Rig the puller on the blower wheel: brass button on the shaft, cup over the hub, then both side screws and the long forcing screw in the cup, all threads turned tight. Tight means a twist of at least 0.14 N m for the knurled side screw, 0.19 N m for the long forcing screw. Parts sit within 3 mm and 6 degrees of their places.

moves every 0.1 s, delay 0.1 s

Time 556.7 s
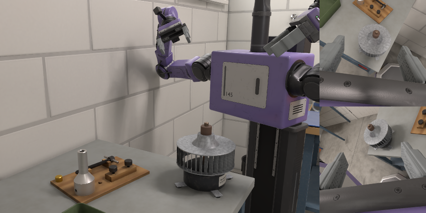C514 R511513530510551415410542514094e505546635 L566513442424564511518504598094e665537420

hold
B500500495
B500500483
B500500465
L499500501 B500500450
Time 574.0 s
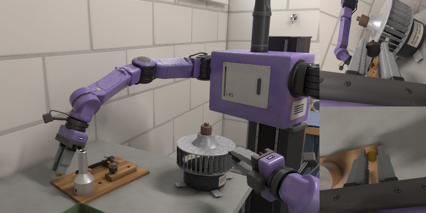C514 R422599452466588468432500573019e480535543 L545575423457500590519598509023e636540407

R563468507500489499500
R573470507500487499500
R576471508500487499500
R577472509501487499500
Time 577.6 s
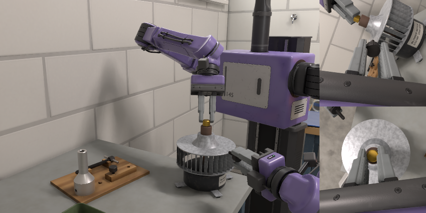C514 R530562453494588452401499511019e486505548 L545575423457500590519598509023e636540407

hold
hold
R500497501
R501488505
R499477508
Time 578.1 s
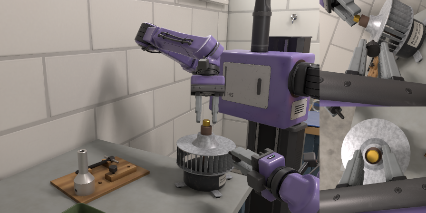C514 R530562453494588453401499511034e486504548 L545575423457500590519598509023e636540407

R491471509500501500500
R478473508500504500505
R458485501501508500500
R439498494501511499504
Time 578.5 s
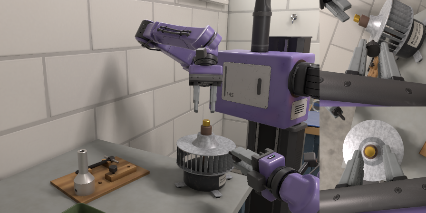C514 R528554456493588453401499512039e486502552 L545575423457500590519598509023e636540407

R427508488502513499500
R422512487502514499503
R422512487502515500500
R422512487502515500500
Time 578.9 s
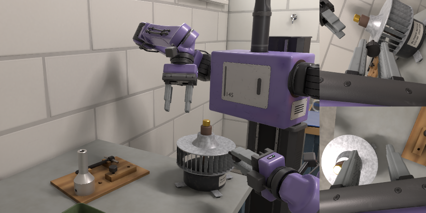C514 R506555453488589456403500525046e483505556 L545575423457500590519598509023e636540407

R422512487502515500500
R422513487502515499503
R422513487501515499500
R423514487501514499500
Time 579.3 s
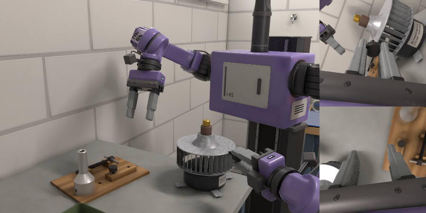C514 R479559448482590461409500542049e482509553 L545575423457500590519598509023e636540407

R429515487501513500500
R438518487501512500500
R456522487501510500500
R473524489500507500500
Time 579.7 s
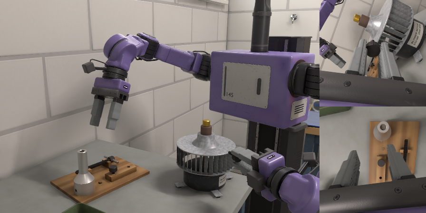C514 R455564444478591466417500555049e483514545 L545575423457500590519598509023e636540407

R487519492500504501500
hold
hold
hold
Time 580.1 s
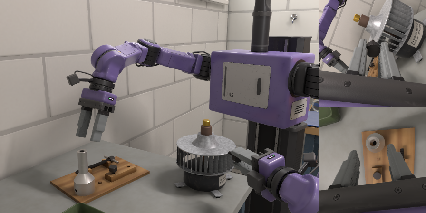C514 R448571441476592468420500560049e484519539 L545575423457500590519598509023e636540407

hold
R497508497
R494516495
R493523493
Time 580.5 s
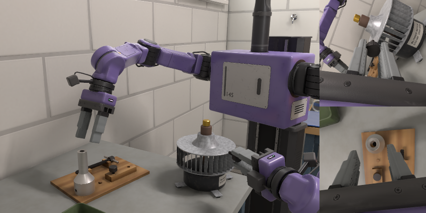C514 R447572440475591468420500561049e484519539 L545575423457500590519598509023e636540407

R493525492
R493524491
R494522492
R495517494
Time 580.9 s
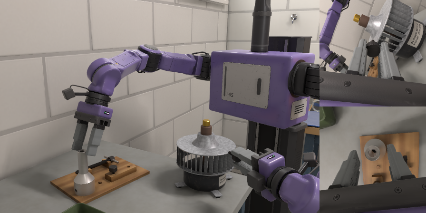C514 R445580438476592468420500561049e485524535 L545575423457500590519598509023e636540407

R497512496
hold
hold
R499500500
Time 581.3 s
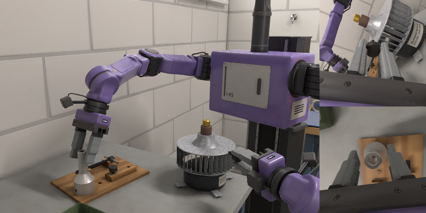C514 R444584436475591468420500560049e486528533 L545575423457500590519598509023e636540407

R499500500499500500460
R500500500499500500460
R500500501500500500469
hold
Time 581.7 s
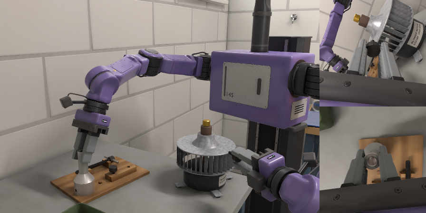C514 R444584436475591467420500561025e486528533 L545575423457500590519598509023e636540407

R500500500
hold
hold
hold
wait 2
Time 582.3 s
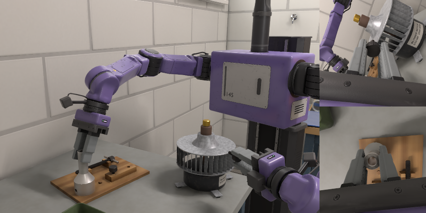C514 R444584436475591468420500561025e486528533 L545575423457500590519598509023e636540407

R500488500
R501476500
R502463501
R508457503499497500500
R524457509499490500500
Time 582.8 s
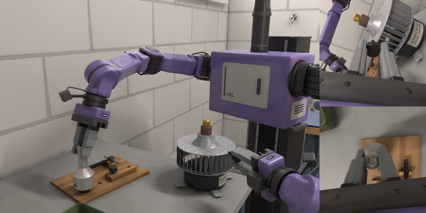C514 R444578436475591468420500560025e487525533 L545575423457500590519598509023e636540407

R542460516500483500500
R557463522500477500500
R564464525500474500500
R568465526500472499500
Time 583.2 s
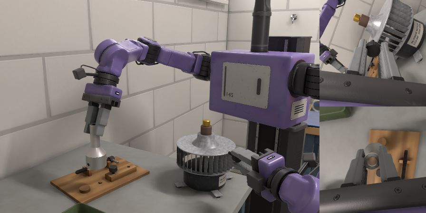C514 R455565440480591464412500547025e483516542 L545575423457500590519598509023e636540407

R568465526500472499500
R569466526501472499500
R568465527501472500500
R569466527500472500500
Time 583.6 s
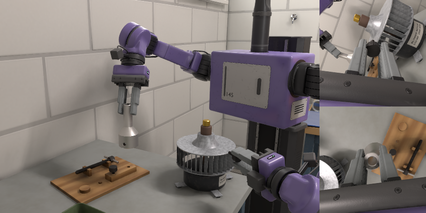C514 R477553449493591459401500517025e481509555 L545575423457500590519598509023e636540407

R569465527500472500500
R569465527500472499500
R567466527500472499500
R565470524500473500500
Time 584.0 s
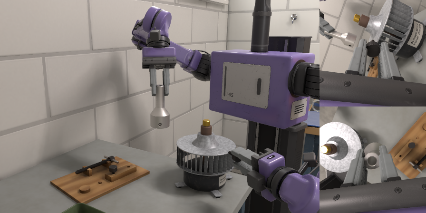C514 R500542458506591460401500485025e482504562 L545575423457500590519598509023e636540407

R561475519500474500500
R549487508500479500500
R534498497500485499500
R519504493
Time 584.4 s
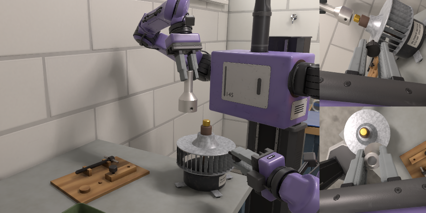C514 R521533465517591463410500457025e484501562 L545575424457500590519598509023e636540407

R508503495500496499500
hold
hold
hold
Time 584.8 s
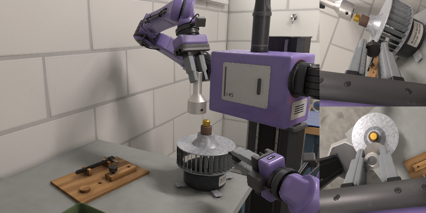C514 R525534463521591465413500450025e484501559 L545575423457500590519598509023e636540407

hold
R504500492
R509501484500499500500
R513502478500498501500
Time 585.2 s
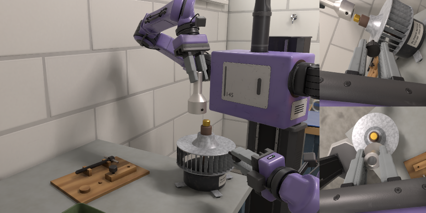C514 R525534462521591465413501450025e484501558 L545575423457500590519598509023e636540407

R514503476500497501500
R511506480
R508510485
R505513492
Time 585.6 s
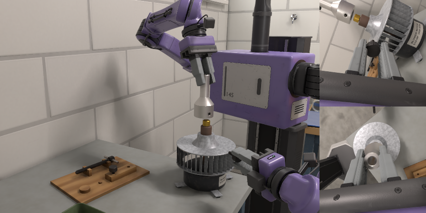C514 R530536455521592466415500448025e487501550 L545575423457500590519598509023e636540407

R502515497
R501516500
R500516501
R500516501
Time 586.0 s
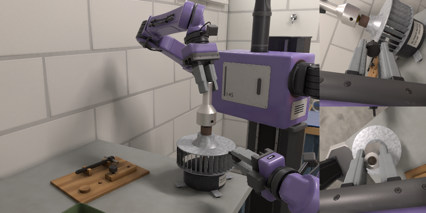C514 R531541452521591465415500448025e487503548 L545575423457500590519598509023e636540407

R500515500
R500513500
R500510500
hold
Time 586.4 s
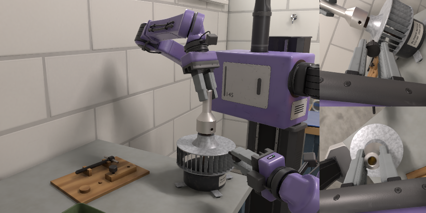C514 R531546452521591466415500447025e486505548 L545575423457500590519598509023e636540407

hold
R500500501
hold
hold
R500500500500499500525
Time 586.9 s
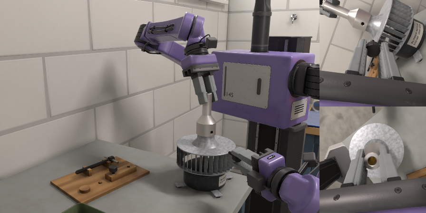C514 R531548452521591465415500448025e485506548 L545575423457500590519598509023e636540407

hold
hold
hold
R499494503
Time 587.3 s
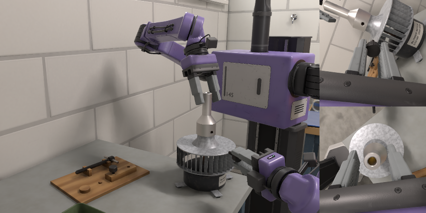C514 R531548452522591466415500447050e485506548 L545575423457500590519598509023e636540407

R497483506
R494470509
R493462511
R485462511501503499500
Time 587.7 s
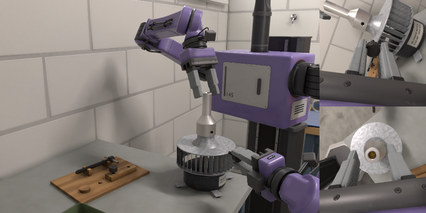C514 R530542454521591466415500447050e486504549 L545575423457500590519598509023e636540407

R472469509504507499500
R453478505507512498497
R437489501510517498500
R427496498511521498500
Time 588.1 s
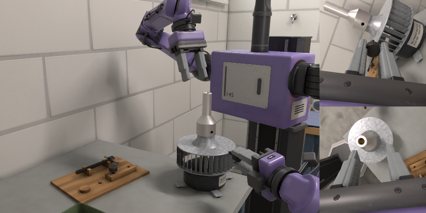C514 R519532457520593468411504455047e487500553 L545575424457500590519598509023e636540407

R423500497512523499500
R424509497512524499500
R428522498513526500500
R436539498513527500497
